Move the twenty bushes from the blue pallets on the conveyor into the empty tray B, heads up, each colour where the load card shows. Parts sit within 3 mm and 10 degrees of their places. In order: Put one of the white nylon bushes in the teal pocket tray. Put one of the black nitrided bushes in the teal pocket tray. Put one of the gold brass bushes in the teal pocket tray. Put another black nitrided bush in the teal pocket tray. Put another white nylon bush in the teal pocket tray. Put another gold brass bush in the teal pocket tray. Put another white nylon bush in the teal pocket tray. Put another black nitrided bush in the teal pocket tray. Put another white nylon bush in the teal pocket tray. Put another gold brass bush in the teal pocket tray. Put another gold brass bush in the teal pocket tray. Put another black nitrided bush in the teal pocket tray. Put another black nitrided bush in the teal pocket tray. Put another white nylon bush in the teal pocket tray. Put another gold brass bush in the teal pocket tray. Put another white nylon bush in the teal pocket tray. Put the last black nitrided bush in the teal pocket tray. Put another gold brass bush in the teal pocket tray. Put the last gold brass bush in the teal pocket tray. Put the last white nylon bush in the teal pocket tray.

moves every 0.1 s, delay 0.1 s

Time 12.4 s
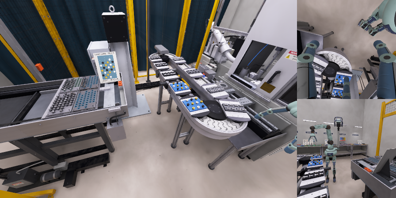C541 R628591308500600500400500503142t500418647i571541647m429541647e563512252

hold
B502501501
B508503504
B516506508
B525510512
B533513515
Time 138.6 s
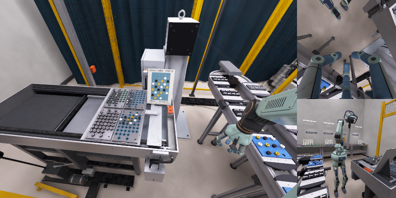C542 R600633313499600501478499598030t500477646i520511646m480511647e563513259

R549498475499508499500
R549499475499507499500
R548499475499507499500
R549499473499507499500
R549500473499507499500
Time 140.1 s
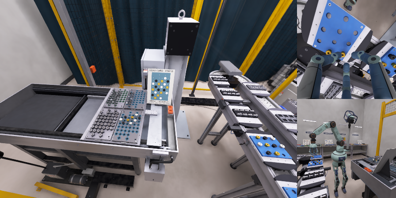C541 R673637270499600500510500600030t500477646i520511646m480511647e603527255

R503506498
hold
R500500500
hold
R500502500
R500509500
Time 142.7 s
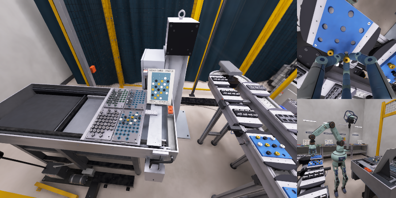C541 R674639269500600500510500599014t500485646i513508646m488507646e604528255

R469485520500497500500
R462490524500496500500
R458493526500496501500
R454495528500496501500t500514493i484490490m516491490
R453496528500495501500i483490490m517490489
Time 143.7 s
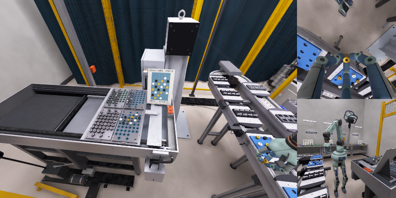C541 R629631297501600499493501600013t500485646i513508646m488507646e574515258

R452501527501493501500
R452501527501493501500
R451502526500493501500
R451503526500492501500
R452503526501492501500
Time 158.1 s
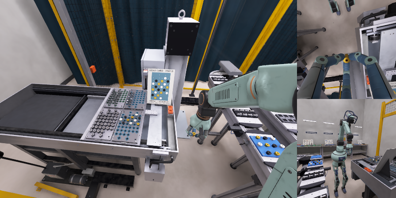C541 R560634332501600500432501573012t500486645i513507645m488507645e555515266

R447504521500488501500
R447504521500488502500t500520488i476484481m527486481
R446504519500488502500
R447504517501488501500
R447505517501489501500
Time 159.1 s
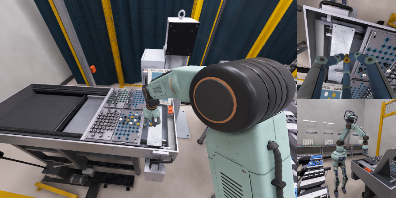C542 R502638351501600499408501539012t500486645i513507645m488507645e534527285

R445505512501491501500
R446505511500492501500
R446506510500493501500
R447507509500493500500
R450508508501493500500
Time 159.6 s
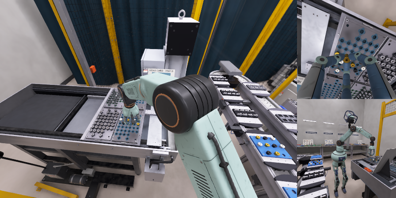C542 R472641357501600499403501524012t500486645i513507645m488507645e518539293

R454508507501495501500
R462508505500496501500
R470509504500497501500
R481510502
R490509501501499501500
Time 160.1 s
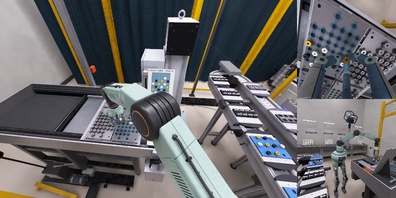C542 R450646360501600499401501516012t500486645i513507645m488507645e503556298

R496506501
hold
hold
hold
R500506500
R501512501
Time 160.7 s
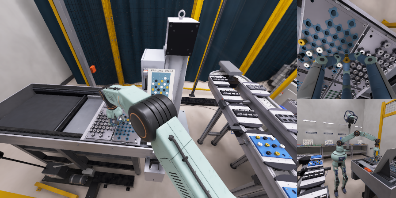C541 R449648361500600500401500515012t500486645i513507645m488507645e502557298

R501514501
R500512500
R500510500
R500507500
R500504500
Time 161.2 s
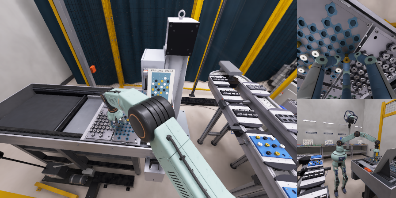C541 R449654361500600500401500515012t500486645i513507645m488507645e501559299

hold
hold
hold
R500502500t500511495i487492492m514493492
R500503500t500501500i499500500m501500500
R500503500t500498500i502501500m498501500
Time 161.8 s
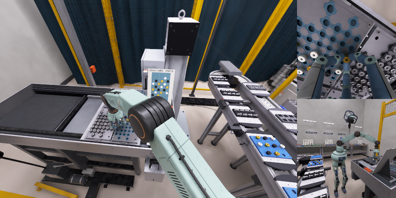C541 R449655361500600500401500515013t500486645i513507645m488507645e501560299

R500501500t500496500i503502500m497502500
R500496500t500496499i503501499m497502499
R501492500i502501500
R501486500t500498500i502501500m497502500
R503482499t500497501i502502501m497502501
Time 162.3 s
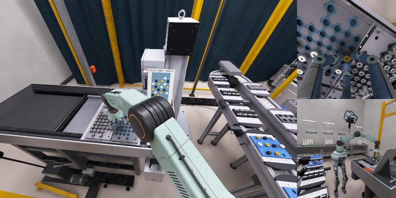C542 R449654361500600500401500515022t500481645i517509645m484509645e502559299

R514482496500502500500i502502501
R527485494500503500500t500498501m498501501
R538487492500505500500i501501501
R545490489499506499500t500499501
R549491488499507499500
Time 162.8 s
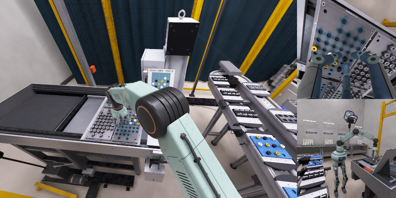C542 R460646358499600501402499520028t500478646i519511646m481511646e509548296

R551492488500508500500i501500500
R553493488500508500500
R553493487499509499500
R553493487499510499500
R552494488499510499500
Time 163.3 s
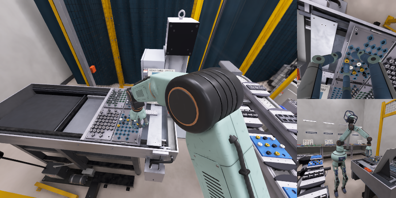C541 R488642351499600501406499535030t500477647i520511646m481511646e525532288

R553494488499511499500
R552494488500511499500
R553494488500511499500
R553494488499512499500
R552494488499512499500
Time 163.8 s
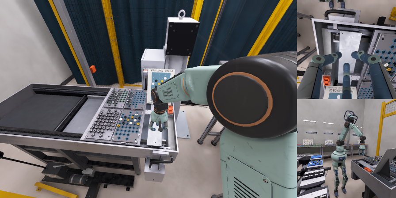C541 R517639344500600500415499553030t500477647i520512646m481511646e540522280

R552495488500512499500
R553495488500513500500
R554495488500513500500
R553495488499513499500
R553495488499513499500
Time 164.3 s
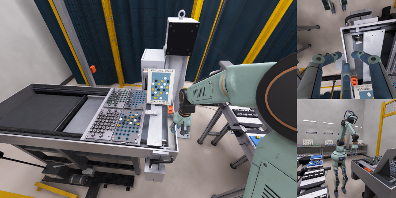C541 R549635336499600501432499573030t500477647i520512646m481511646e552516270

R552495488499512499500
R554495488500513499500
R553496488500513499500
R553497488500512499500
R553497488499512499500
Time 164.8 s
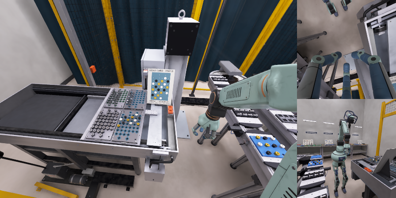C541 R578633329499600500452499588030t500477647i520512646m481511646e560515265

R553497488499512499500
R555498488500512498500
R554499489500511498500
R554499488499511499500
R554499488499511499500
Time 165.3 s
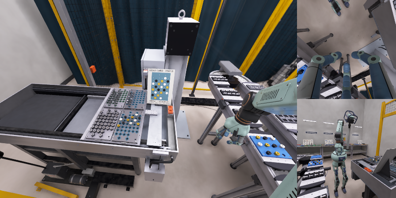C541 R604632323499600500470499595030t500477647i520512646m481511646e567516266

R554501489500510499500
R554502489500509499500
R554503488500509499500
R553504488500508499500
R549505489500507499500
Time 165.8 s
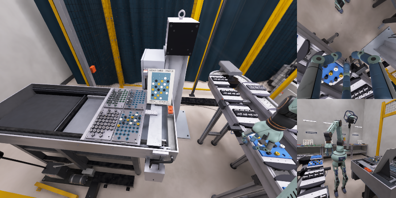C541 R634632316499600500489500599030t500477647i520512646m481511646e580520269

R545506490499506499500
R538508492499505499500
R529510494500503499500
R518511496500502499500
R510510498
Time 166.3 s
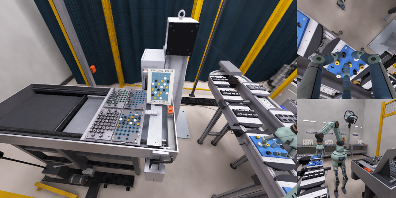C542 R656636310499600500499500600030t500477647i520512646m481511646e594528271

R504506499
hold
hold
hold
R500508500
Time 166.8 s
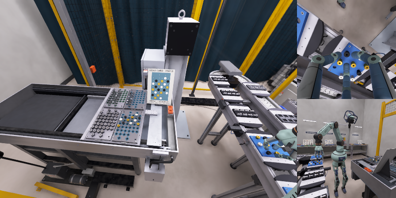C541 R659639310500600500500500600030t500477647i520512646m481511646e597529272

R500516500
R500516500
R500511500
R500506500
hold
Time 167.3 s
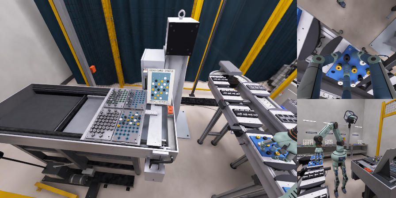C542 R659645310500600500500500600030t500477647i520512646m481511646e599532273

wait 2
Rt500506500i496498500m504498500
hold
Rt500506500i496498500m504498500
Rt500504500i496498500m504498500
Ri496498500m503498500
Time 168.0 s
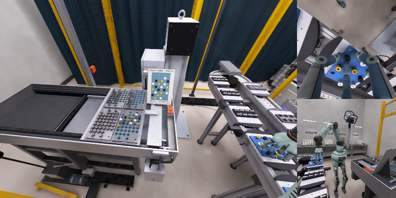C541 R659645310500600500500500600021t500483647i517510647m484510646e599532273

Rt500507497i492495496m507495496
Rt500514493i484491491m516491491
Rt500515492i483490489m518490489
R500498500t500513493i486491491m515492491
R500494500t500511494i487492492m514492492
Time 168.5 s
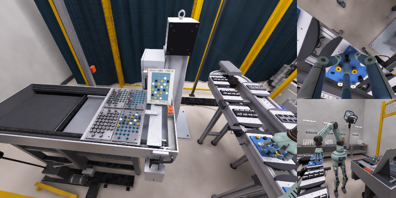C541 R659645310500600500500500600013t500487646i513508646m487508646e599532273

R500489500m513492493
R500484500
R494480501m514492492
R483480504500499500500
R471483507500497500500
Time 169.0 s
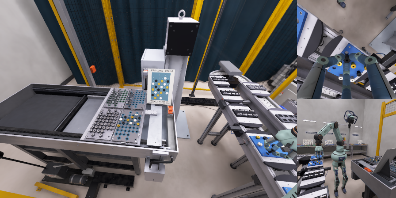C541 R658638310500600500500500600013t500487646i513508645m487508646e596529272

R460487510500496500500
R453491512500495501500
R450494513500494501500
R448496513500494501500
R447497513500493501500
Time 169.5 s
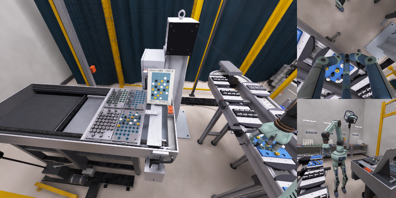C541 R636632316500600500491500600013t500487646i513508645m487508646e581521269

R447498513500492501500
R446499513500492501500
R446500513500492501500
R447501513500491501500
R446501513500490501500
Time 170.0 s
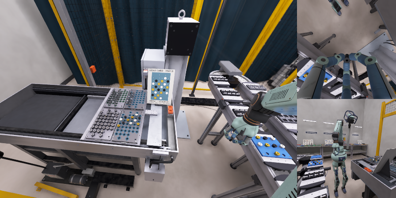C541 R607631323500600500478501597013t500487646i513508645m487508646e567516266

R446501513500490501500
R447502514501491501500
R447503514501490501500
R447503513500490501500i488491493m515493492
R446503513500490501500
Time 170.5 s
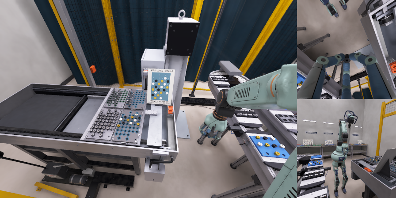C541 R575632331501600500458500591013t500487646i513508645m487508646e557515266

R447503514500490501500
R447504514500490501500
R447504514500490501500
R446504514500489501500
R446505513500490501500
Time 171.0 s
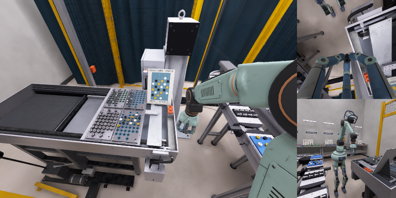C542 R548634337501600500444501583013t500487646i513508646m487508646e551516270

R447505513500490501500
R446505514500490501500
R446506514501491501500
R446506514501491501500
R446506514500491501500
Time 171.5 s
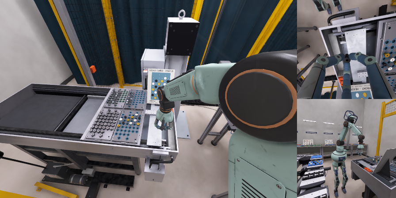C542 R519636345501600500429501571013t500487646i514508646m487508646e540522279

R446506514500492501500
R447506514500492501500t500510495i487492493m513492492
R446507513500492501500
R447507513500493501500
R450508513501494501500
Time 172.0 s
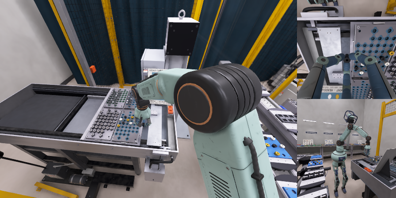C541 R490640352501600499419501558013t500487646i514508646m487508646e526532288

R454509512501495501500
R460509510500496501500
R467509508500497501500
R477510506501498501500
R486511503
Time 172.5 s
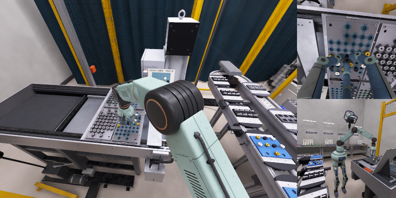C542 R466644358501600499414501551013t500487646i514508646m487508645e512545295

R494509501
R498504501
R500501500500499500500
R500500500
hold
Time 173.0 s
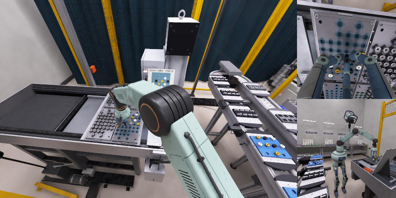C541 R462648359500600500413500550013t500487646i514508646m487508645e510548297

R501503500
R502509500
R501513500
R500512500
R500510500
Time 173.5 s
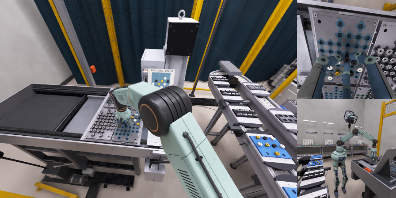C541 R463651359500600500413500550013t500487646i514508646m487508645e509550297

R501508500
R501505500
R500502500
hold
hold
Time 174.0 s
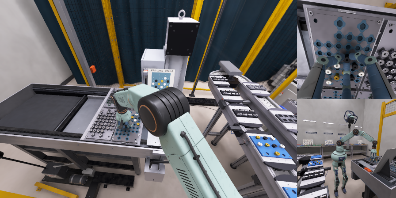C542 R463655359500600500413500550013t500487646i514508646m487508645e509551298

hold
R500502500t500505498i493496497m507496497
R500504500t500501500i499500500m501500500
R500504500t500498500i502501500m498501500
R500501500t500496500i503502500m497502500
R500497500t500492500i506503500m494503500
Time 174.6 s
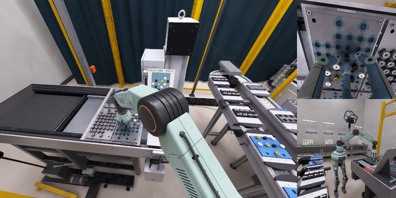C542 R463656359500600500413500550016t500485647i515509646m486509646e508552299

R500492500t500493500m494503500
R501487500i503502500m497502500
R503483499
R513483498500502500500
R526484497500503500500
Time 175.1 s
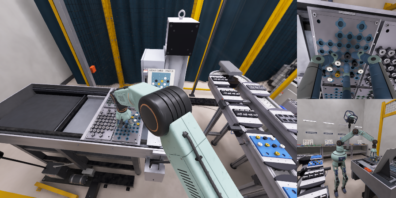C542 R463651359500600500413500550030t500477646i520512646m481512646e510549297

R538487496500504500500
R544489494500504500500
R548491494500505500500
R551492494499506499500
R552493493499507499500
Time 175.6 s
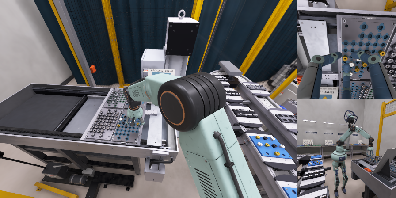C541 R484644356499600501417499556030t500477646i520512646m481512646e522536292

R552494493500508500500
R553494493500508500500
R553493494499508499500
R553493494499509499500
R553494493500510499500
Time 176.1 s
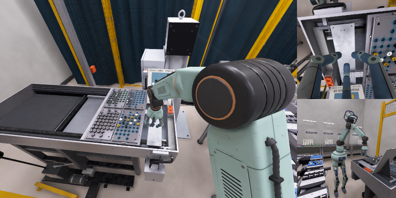C541 R512640352499600500426499567030t500477646i520512646m481512646e537527286

R552495493500509499500
R552495493499509499500
R553494494499510499500
R552494494500510499500
R552495493500510499500
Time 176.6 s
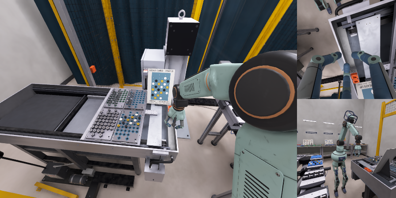C542 R542637348499600500440500580030t500477646i520512646m481512646e549521280

R553495493500511499500
R553495494500511499500
R552495494500510499500
R552496493500510499500
R553496493499511499500
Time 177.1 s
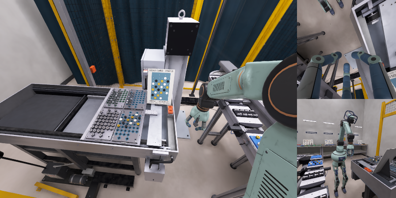C541 R570634344500600500457500590030t500477646i520512646m481512646e558519276

R553496494499511500500
R553496494500510499500
R553497493500509499500
R553497493500510499500
R552498494500510499500
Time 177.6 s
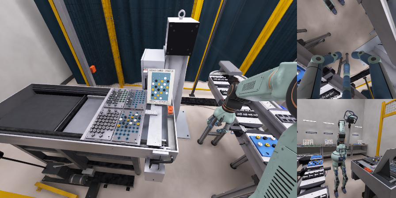C541 R600632340499600500475500597030t500477646i520512646m481512646e568521276

R552499494500509499500
R553499493500509499500
R553500493500509499500
R554501493500508499500
R553501493500507499500
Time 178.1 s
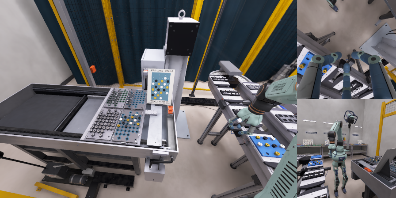C541 R628631337499600500493500600030t500477646i520512646m481512646e581526279

R552502494500507499500
R552504493500507499500
R549506494500506500500
R545507495500505500500
R536508495500504499500
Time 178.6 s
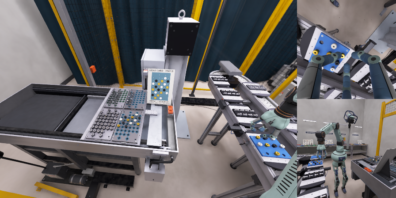C541 R657633333499600500506500600030t500477646i520512646m481512646e597536281

R528509496500503499500
R518510498
R510510499
R504506499
hold
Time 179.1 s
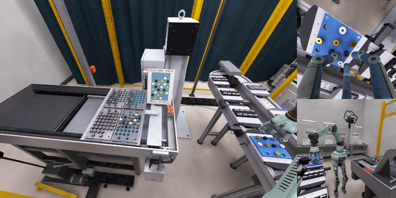C542 R671638331499600500510500599030t500477646i520512646m481512646e606544283

R499500500
hold
hold
hold
R500508500
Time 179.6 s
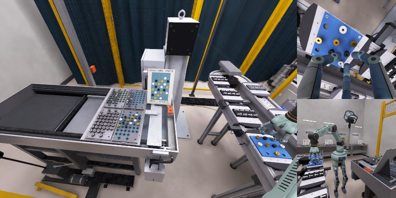C542 R671638331500600500510500599030t500477646i520512646m481512646e606544283

R500516501
R501517501
R500511500
R500505500
hold
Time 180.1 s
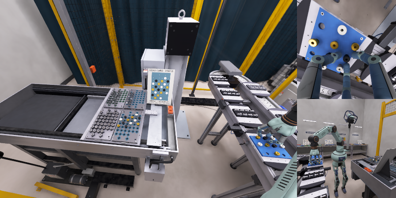C542 R671645331500600500510500599030t500477646i520512646m481512646e608546284

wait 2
Rt500505500i496498500m503498500
hold
Rt500505500i496498500
Rt500505500i496497500m503498500
Ri496497500
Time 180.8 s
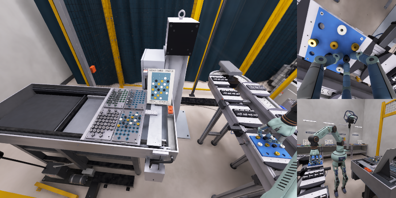C541 R671645331500600500510500599021t500483646i516510646m483510646e608547284

Rt500502500m503498500
Rt500503499i497498499m502498499
Rt500508496i491495495m508495496
Rt500512494i485492491m514492492
Rt500510495i487493492m512493493
